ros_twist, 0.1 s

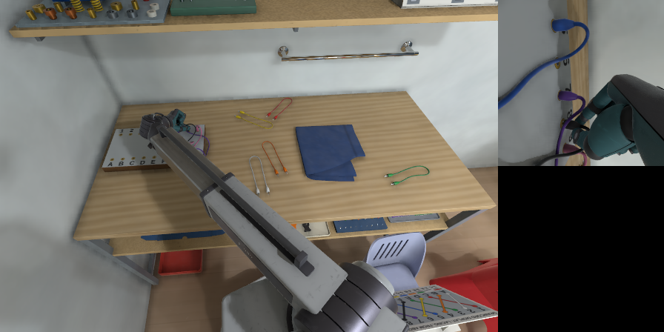R 794 374 886, 25 -65 -72, 94 35 2, 0, tips 13 45 121, 16 60 122, 7 34 72, -8 28 65, -17 31 56. Base. Head -5 53. Camera 27 166 1606, 60 -5 -80, -8 -100 0

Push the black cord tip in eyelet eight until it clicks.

twist: {linear: {x: -0.003, y: 0.004, z: -0.010}, angular: {x: 0.00, y: 0.00, z: 0.00}}
gripper: {position: 0.000}
thumb: {thumb_x: 0.000, thumb_y: 0.000, thumb_z: 0.000}
index: {index_x: 0.000, index_y: 0.000, index_z: 0.000}
middle: {middle_x: 0.000, middle_y: 0.000, middle_z: 0.000}
ring: {ring_x: 0.000, ring_y: 0.000, ring_z: 0.000}
little: {little_x: 0.000, little_y: 0.000, little_z: 0.000}
cmd_vel: {linear: {x: 0.000, y: 0.000}, angular: {z: 0.00}}
head: {pan: 0.00, tilt: 0.00}
